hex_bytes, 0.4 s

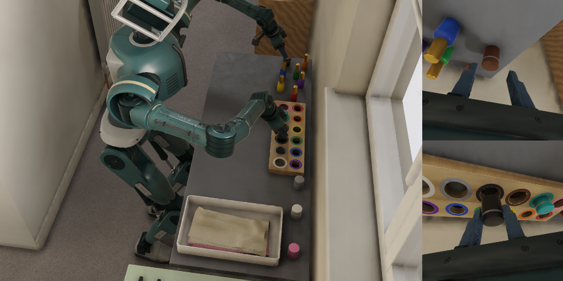R 263 1326 1233, 45 88 16, -33 0 94, 33. L 314 1325 1701, 46 88 8, -16 -1 99, 50. Base. Camera 1399, 0 75 67, 100 0 0

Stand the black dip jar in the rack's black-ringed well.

81780382E800800800FFF8008008008008008008BC800800800
